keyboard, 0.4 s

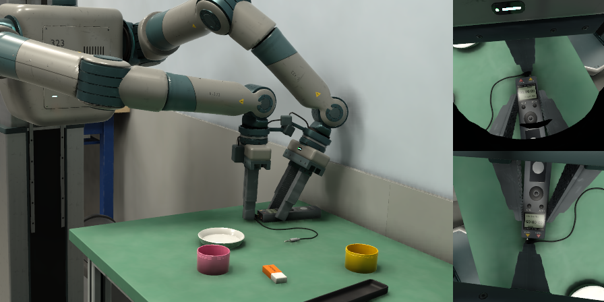R 69 449 1452, -2 100 0, 24 0 -97, 0. L 136 446 1468, -42 90 -14, -32 0 95, 39. Base. Camera 465, 1 21 98, 100 -4 0

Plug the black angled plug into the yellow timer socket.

R> d3 f1 w1 L> a2 f1 s1 x10
